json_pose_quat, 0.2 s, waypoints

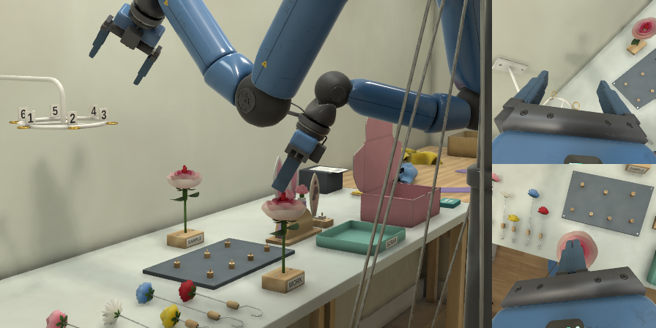R 341 -27 1000, 44 16 -88, 35 -94 0, 1. L 647 118 1246, 68 -14 -72, -67 -52 -53, 94. Base. Camera -385 1310 1296, 51 -84 -16, -86 -52 0
{"right": {"position": [0.341, -0.027, 1.000], "rotation": [0.042, -0.954, -0.175, -0.240], "gripper": 0.001}, "left": {"position": [0.647, 0.118, 1.246], "rotation": [0.125, -0.796, 0.476, -0.351], "gripper": 0.094}, "base": [0.000, 0.000, 0.000]}

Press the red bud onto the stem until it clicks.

{"right": {"position": [0.342, -0.027, 0.988], "rotation": [0.041, -0.955, -0.176, -0.237], "gripper": 0.006}, "left": {"position": [0.648, 0.118, 1.245], "rotation": [0.124, -0.797, 0.476, -0.351]}}
